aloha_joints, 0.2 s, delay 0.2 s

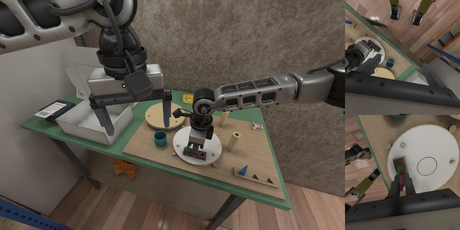R joints 96 43 -112 111 -93 72 7, 400 -168 68, 0 0 -100, 87 -49 0, 13. L joints 105 17 -79 106 -72 100 -89, 341 10 282, 0 0 -100, 0 100 0, 110. Torso joints 400. Base. Camera 123 -18 482, 75 -16 -64, -21 -98 0
[1.838, 0.305, -1.387, 1.846, -1.248, 1.747, -1.548, 1.00, 1.668, 0.756, -1.954, 1.943, -1.617, 1.252, 0.126, 0.12, 0.400, 0.000, 0.000, 0.000]

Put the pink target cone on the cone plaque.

[1.838, 0.305, -1.387, 1.846, -1.248, 1.747, -1.548, 1.00, 1.648, 0.749, -1.962, 1.933, -1.637, 1.236, 0.129, 0.00, 0.400, 0.000, 0.000, 0.000]
